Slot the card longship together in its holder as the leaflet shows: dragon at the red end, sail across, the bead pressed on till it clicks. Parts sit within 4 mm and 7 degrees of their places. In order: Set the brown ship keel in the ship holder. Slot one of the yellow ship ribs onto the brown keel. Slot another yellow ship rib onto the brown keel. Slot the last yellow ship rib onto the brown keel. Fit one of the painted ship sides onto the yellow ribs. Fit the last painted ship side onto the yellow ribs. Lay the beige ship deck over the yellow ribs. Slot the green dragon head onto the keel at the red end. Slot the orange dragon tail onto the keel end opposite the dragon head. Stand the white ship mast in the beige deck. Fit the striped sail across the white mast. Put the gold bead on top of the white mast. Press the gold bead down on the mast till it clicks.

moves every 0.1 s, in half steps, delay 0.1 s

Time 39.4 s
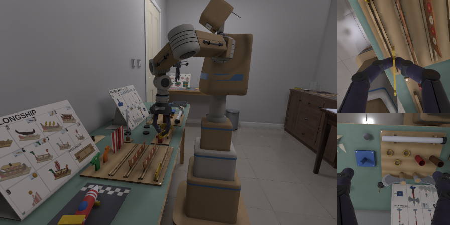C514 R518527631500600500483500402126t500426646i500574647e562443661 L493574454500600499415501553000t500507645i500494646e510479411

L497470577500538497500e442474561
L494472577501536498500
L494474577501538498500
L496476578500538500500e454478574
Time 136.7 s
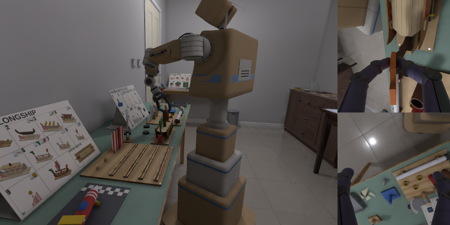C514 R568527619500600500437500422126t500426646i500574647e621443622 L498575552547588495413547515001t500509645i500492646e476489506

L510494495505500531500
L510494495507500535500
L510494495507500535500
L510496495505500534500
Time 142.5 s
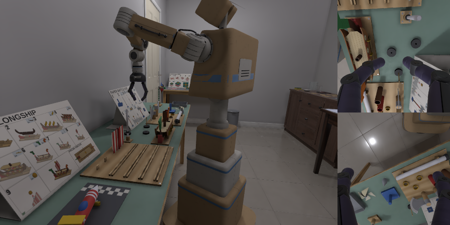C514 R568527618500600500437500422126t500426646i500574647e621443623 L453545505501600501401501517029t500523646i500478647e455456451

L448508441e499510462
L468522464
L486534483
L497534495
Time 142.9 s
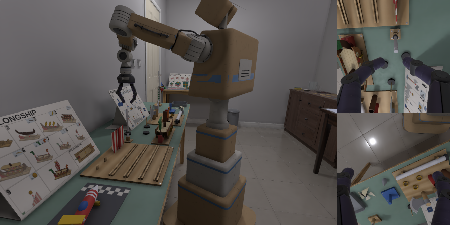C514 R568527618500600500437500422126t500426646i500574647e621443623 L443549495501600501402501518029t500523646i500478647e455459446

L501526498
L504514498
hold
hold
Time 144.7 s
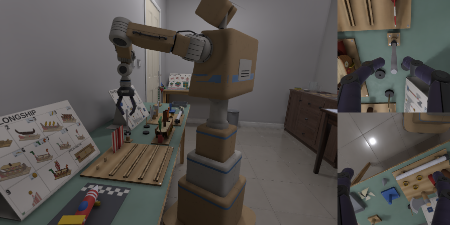C514 R568527618500600500437500422126t500426646i500574647e621443623 L442568495500600500401501517029t500523646i500478647e452469450

L503550497
L503530497
L501514498
hold
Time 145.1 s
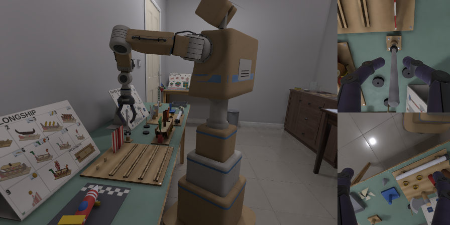C514 R568527618500600500437500422126t500426646i500574647e621443623 L442576495500600500401500517029t500523646i500478647e451474452

hold
Lt500496500i500506500
hold
Lt500496501
Lt500496500i500506499
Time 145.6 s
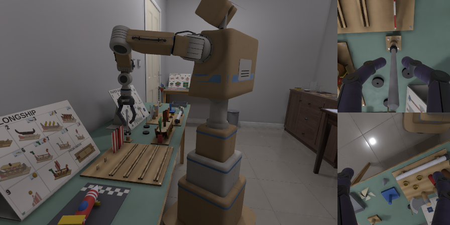C514 R568527618500600500437500422126t500426646i500574647e621443623 L442576495500600500401500517021t500520646i500482647e451474452

Lt500495500i500506500
Lt500494500
Lt500495500i500505500
Lt500495500i500505500
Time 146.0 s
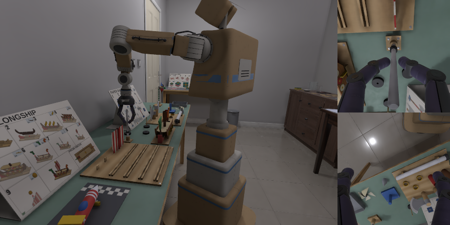C514 R568527618500600500437500422126t500426646i500574647e621443623 L442576495500600500401500517010t500514646i500488647e451474452

Lt500497500i500501500
Lt500493497i500511495
Lt500486493i500521489
Lt500482490i500529484
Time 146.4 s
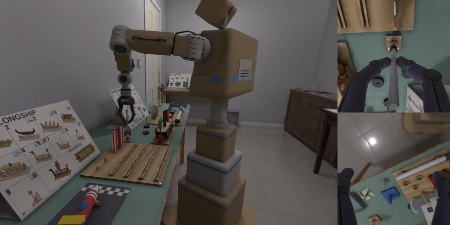C514 R568527618500600500437500422126t500426646i500574647e621443623 L442576495500600500401500517005t500511646i500490647e451474452

Lt500482490i500528484
Lt500482491i500529484
Li500529483
Lt500481490
Li500530482
L501496498
L503484500
L503468500
L501452498
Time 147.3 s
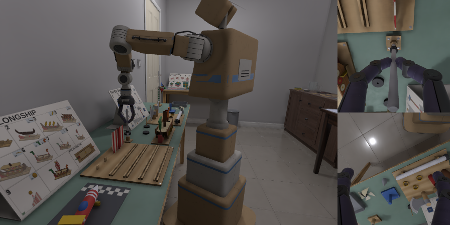C514 R568527618500600500437500422126t500426646i500574647e621443623 L442574495500600500401500517003t500510645i500490646e452472451

L501440498
L506424500
L513412503
L540420518
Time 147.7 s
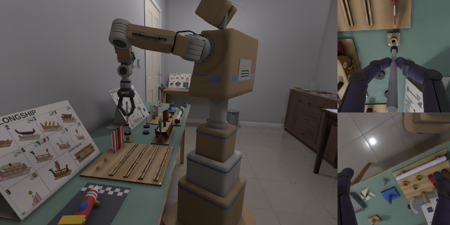C514 R568527618500600500437500422126t500426646i500574647e621443623 L443561495500600500401500517003t500510645i500490646e453465448

L568438532
L587460543e507470543
L598478548e505478555
L603490549e506486566
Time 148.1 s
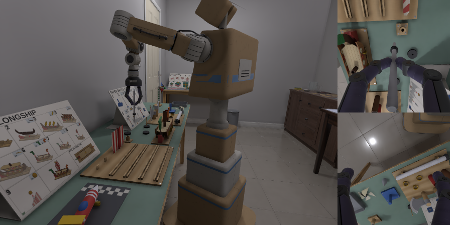C514 R568527618500600500437500422126t500426646i500574647e621443623 L457549502499600500401499517003t500510645i500490646e455458455

L603498549e508496576
L603504549501500498500e515500584
L603508549e521502589
L594508544e523504583
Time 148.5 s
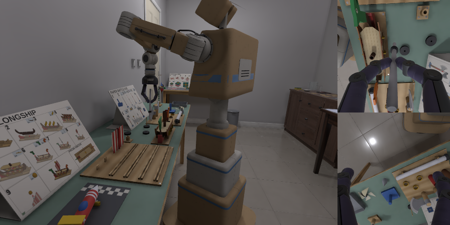C514 R568527618500600500437500422126t500426646i500574647e621443623 L479550513499600500401499517003t500510645i500490646e458457472

L579508537e523504571
L557506526
L535504515
L516500506
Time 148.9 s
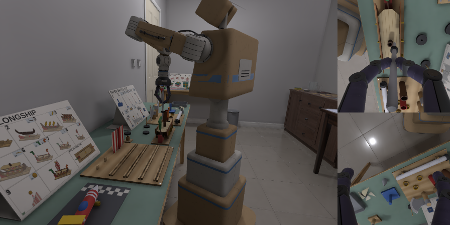C514 R568527619500600500437500422126t500426646i500574647e621443622 L494552520499600500401499517003t500510645i500490646e463458484

hold
L500498497501500498500
hold
hold
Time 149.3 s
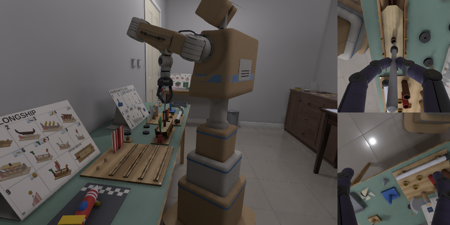C514 R568527618500600500437500422126t500426646i500574647e621443622 L495552520500600501401500517003t500510645i500490646e463458484

hold
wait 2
L498498496
hold
hold
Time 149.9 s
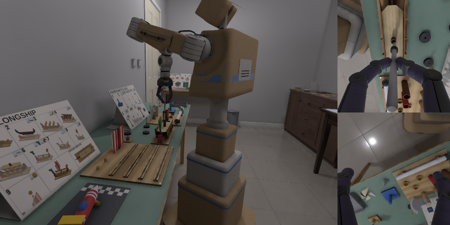C514 R568527619500600500437500422126t500426646i500574647e621443622 L495552520500600501401500517003t500510645i500490646e463458484

hold
L502500494501500498500
L502504491503500497500
L501506493
L500506494
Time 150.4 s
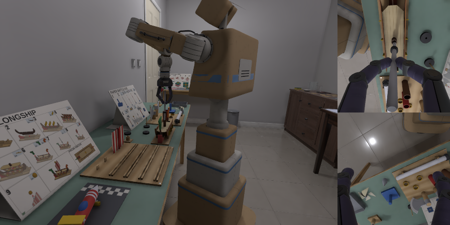C514 R568527618500600500437500422126t500426646i500574647e621443622 L495553520502600502401501517003t500510645i500490646e462459483

L500504497
L500504497
hold
hold
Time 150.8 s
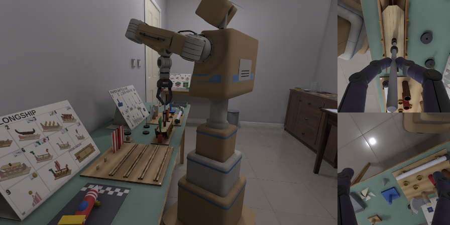C514 R568527619500600500437500422126t500426646i500574647e621443622 L495554520502600502401501517003t500510645i500490646e462460483

hold
L503500497
L503504497
L501508498
L501508498498500499500
L503508497
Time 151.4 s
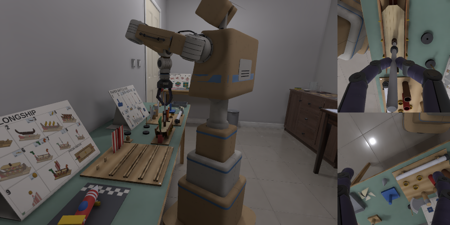C514 R568527619500600500437500422126t500426646i500574647e621443622 L495555520502600501401502517003t500510645i500490646e462462484

L501508496
L500508497
L500508497
L500508497
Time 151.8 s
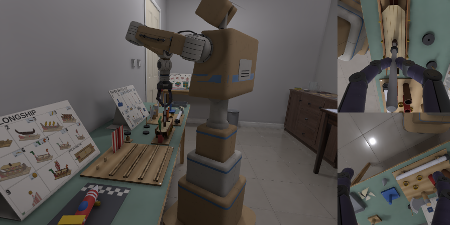C514 R568527619500600500437500422126t500426646i500574647e621443622 L495558520502600501401502517003t500510645i500490646e461463484

L500508497
L503508497
L503508497
L500508497
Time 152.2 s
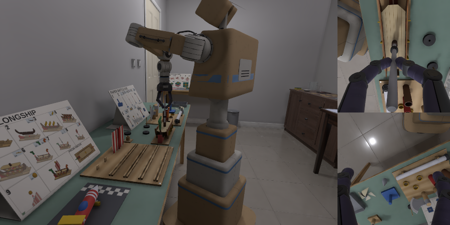C514 R568527619500600500437500422126t500426646i500574647e621443622 L495560520502600501401502517003t500510645i500490646e461465485

L500508497
L500508497
L500508497
L500506497
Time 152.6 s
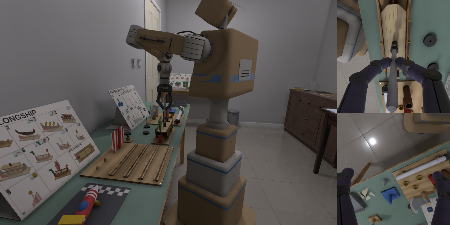C514 R568527619500600500437500422126t500426646i500574647e621443622 L495562520502600501401502517003t500510645i500490646e461467485

hold
L503498497
hold
hold
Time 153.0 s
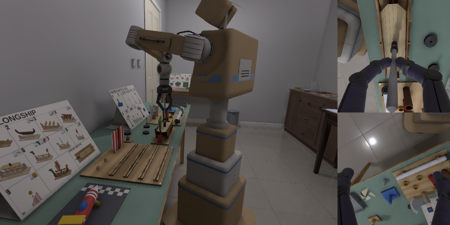C514 R568527619500600500437500422126t500426646i500574647e621443622 L495563520502600501401502517003t500510645i500490646e461467485

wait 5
Lt500488495i500520491
Lt500498499i500504499
Lt500502500i500498500
Lt500504500i500497500
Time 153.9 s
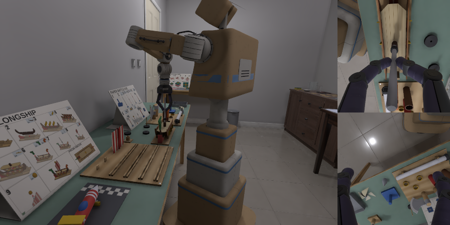C514 R568527619500600500437500422126t500426646i500574647e621443622 L495563520502600501401502517006t500512646i500489647e461467485

Lt500507500i500492500
Lt500511500i500489500
Lt500507500i500491500
Li500495500
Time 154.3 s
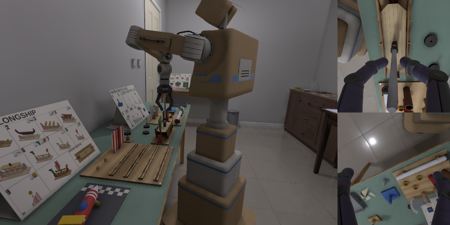C514 R568527619500600500437500422126t500426646i500574647e621443622 L495563520502600501401502517025t500522646i500480647e461467485

Li500499500
hold
hold
hold
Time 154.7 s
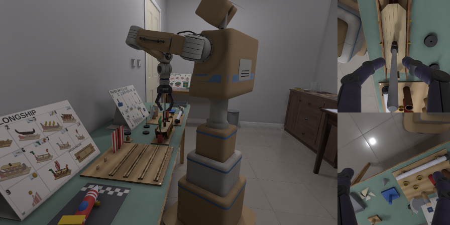C514 R568527619500600500437500422126t500426646i500574647e621443622 L495563520502600501401502517027t500522646i500479647e461467485

hold
hold
hold
hold
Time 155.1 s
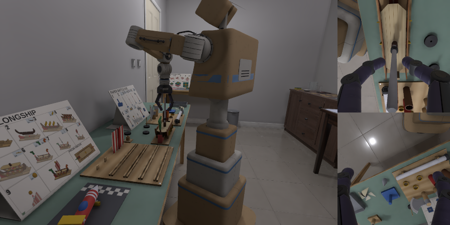C514 R568527619500600500437500422126t500426646i500574647e621443622 L495563520502600501401502517027t500522646i500479647e461467485

hold
hold
L500484497
L500470497
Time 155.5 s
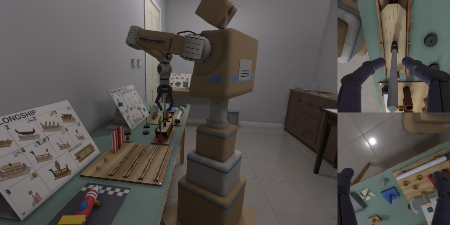C514 R568527619500600500437500422126t500426646i500574647e621443622 L495562520502600501401502517027t500522646i500479647e461466485

L500458497
L501452496
L503446497
L501446498
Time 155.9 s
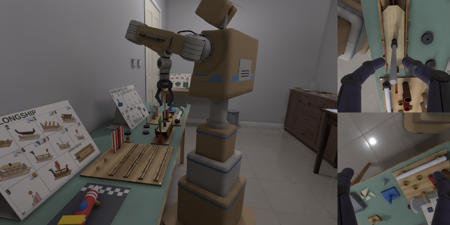C514 R568527619500600500437500422126t500426646i500574647e621443622 L495552520502600501401502517027t500522646i500479647e462460482

L500446497e509458487
L497448495i500501500
L486456483t500497499i500506498
L471470467t500501500i500501500
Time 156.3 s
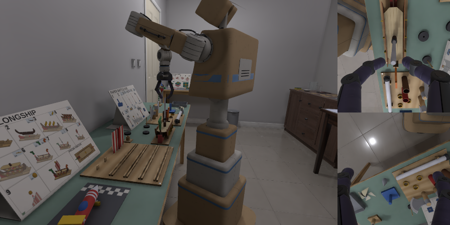C514 R568527619500600500437500422126t500426646i500574647e621443623 L494542519502600501401502517025t500521646i500480646e462452478

L449490443t500500501
L434510427
L425526419499498502500
L425532419
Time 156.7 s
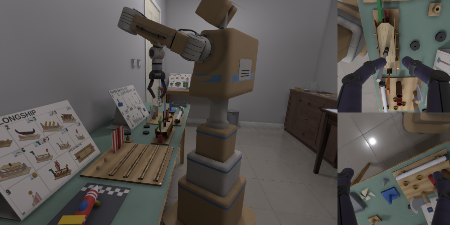C514 R568527618500600500437500422126t500426646i500574647e621443623 L481543506502600501401502516025t500521646i500480647e456455460

L426538420e486534409
L428540422e494534413
L428542424e498538419
L428544422e505538425
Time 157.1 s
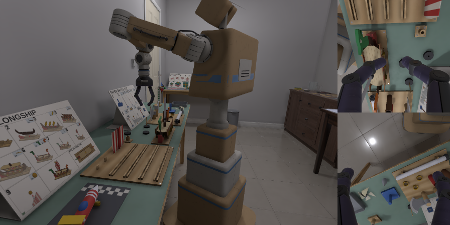C514 R568527618500600500437500422126t500426646i500574647e621443623 L464552490502600501401502516025t500521647i500480647e454462441

L428546422
L429546426
L429548426
L431548427497498503500
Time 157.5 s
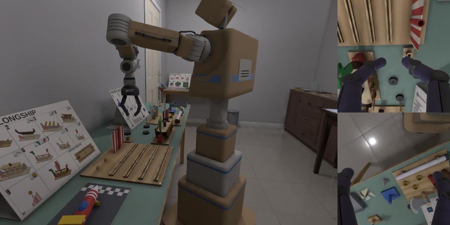C514 R568527618500600500437500422126t500426646i500574647e621443623 L449562474502600501401502516025t500521647i500480647e456470426

L437548432
L446540443
L462528459
L477516475
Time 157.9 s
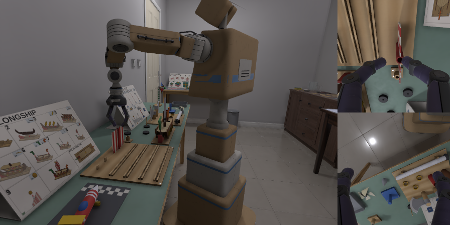C514 R568527618500600500437500422126t500426646i500574647e621443623 L437572462502600500401502515025t500521647i500480647e458475421

L491506489
hold
hold
hold
hold
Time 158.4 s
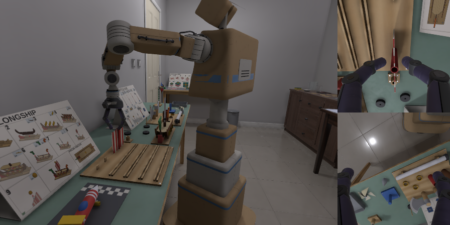C514 R568527618500600500437500422126t500426646i500574647e621443623 L435573461501600500401501515025t500521647i500480647e458476421

hold
L505496504
hold
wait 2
L502508501
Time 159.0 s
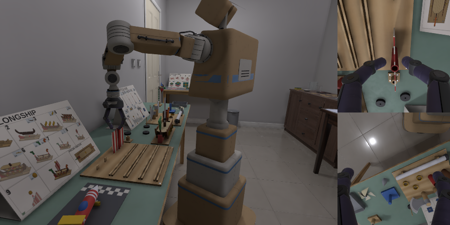C514 R568527618500600500437500422126t500426646i500574647e621443623 L436573462501600500401501515025t500521647i500480647e458476421

L502520501
L502536501500502503500e493528508
Re496502502 L502550501e495536509
L501554498
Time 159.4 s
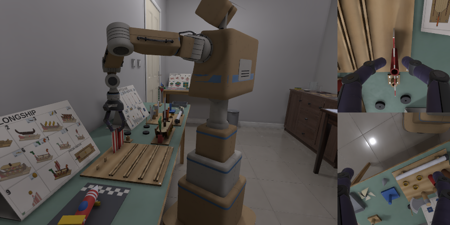C514 R568527618500600500437500422126t500426646i500574647e621444623 L436579462500600500401501516025t500521647i500480647e457481423

L501548498
L503536500
L503520500
hold
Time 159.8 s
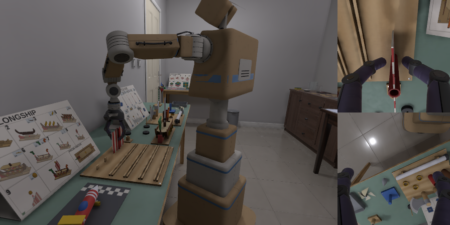C514 R568527618500600500437500422126t500426646i500574647e621444623 L435588462500600500401500516025t500521647i500480647e456484425

L503500500
hold
Lt500494500i500505500
hold
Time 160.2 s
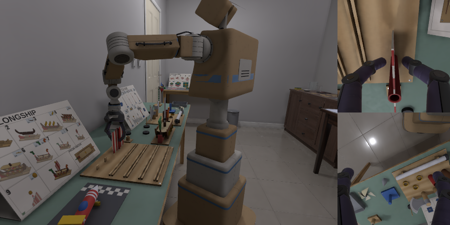C514 R568527618500600500437500422126t500426646i500574647e621444623 L436589462500600500401500516024t500520647i500480647e456485425

Lt500494500i500505500
Lt500494500i500505500
Lt500494500i500505500
Lt500494500i500505500
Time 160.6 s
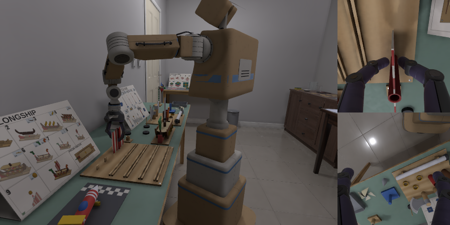C514 R568527618500600500437500422126t500426646i500574647e621444623 L436589462500600500401500516009t500512647i500487647e456485425

Lt500494500i500505500
Lt500494500i500505500
Li500505500
Lt500498499i500502499
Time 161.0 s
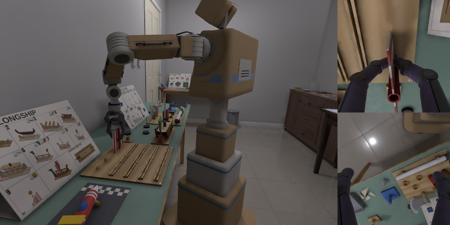C514 R568527618500600500437500422126t500426646i500574647e621444623 L436589462500600500401500516000t500506647i500491647e456485425

Lt500491495i500513493
Lt500483490i500524486
Lt500479487i500530481
Lt500480488
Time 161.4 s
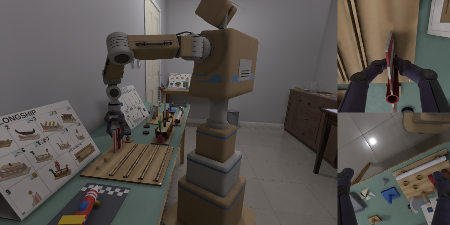C514 R568527618500600500437500422126t500426646i500574647e621444623 L436589462500600500401500516000t500504645i500492646e456485425

hold
L503496497
hold
hold
hold
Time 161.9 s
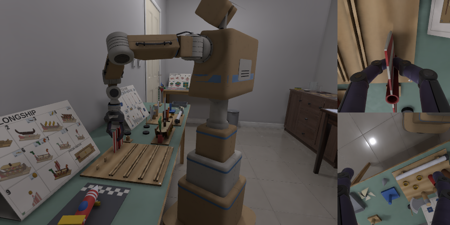C514 R568527618500600500437500422126t500426646i500574647e621444623 L436589462500600500401500516000t500504645i500492646e456485425

L501484498
L501470498
L501458498
L503450500500502500500
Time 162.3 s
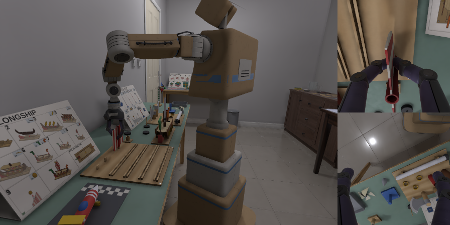C514 R568527618500600500437500422126t500426646i500574647e621444623 L435584462500600500401500516000t500504645i500492646e457483423

L504440501
L509436508500506500500
L523430522500518500500
L535428539498528499500
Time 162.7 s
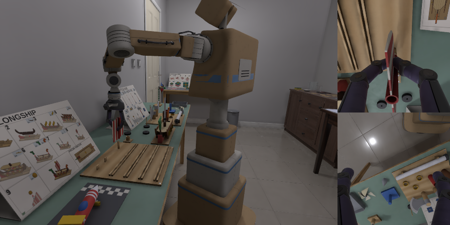C514 R568527618500600500437500422126t500426646i500574647e621444623 L437572464500600500402500522000t500504645i500492646e458478420

L543434548498536499500
L545444549498538499500e488466532
L547450549501538498500e490458539
L547454549500538500500e490458539
